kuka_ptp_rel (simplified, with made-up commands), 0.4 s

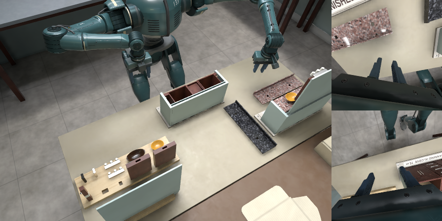R joints 124 64 -116 141 -78 82 75, 287 -219 212, 1 0 -100, 3 100 0, 71. L joints 104 59 -116 89 98 -84 -2, 464 381 137, -12 5 -99, -49 -87 1, 29. Torso joints 384. Base. Camera 1047 -494 1039, -52 28 -81, 48 88 0

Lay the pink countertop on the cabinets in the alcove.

R: PTP_REL {A1 0.11, A2 0.00, A3 0.09, A4 -0.03, A5 0.18, A6 0.09, A7 -0.04}
L: PTP_REL {A1 -2.70, A2 -0.92, A3 -1.17, A4 -11.81, A5 5.90, A6 1.81, A7 22.98}
SET_torso({t1 -0.8})
